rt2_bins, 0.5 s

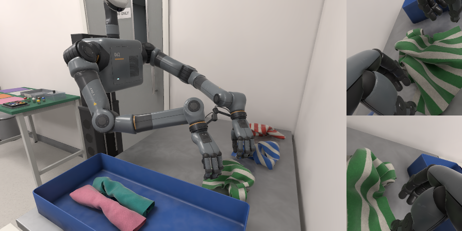R 645 -201 867, 2 -1 -100, 75 -66 2, 38, tips 17 19 124, 26 74 125, 6 74 124, -15 75 121. L 706 -25 863, 1 -2 -100, -59 81 -2, 28, tips 17 -24 123, 25 -68 125, 6 -69 124, -15 -70 121. Base. Camera 802 -756 1260, -45 83 -32, 88 48 0

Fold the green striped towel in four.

0 128 129 126 128 128 126 153 128 128 128 128 128 128 128 128 128 128 128 128 129 128 126 128 128 128 181 128 128 128 128 128 129 128 128 128 128 128 128 128 128 128
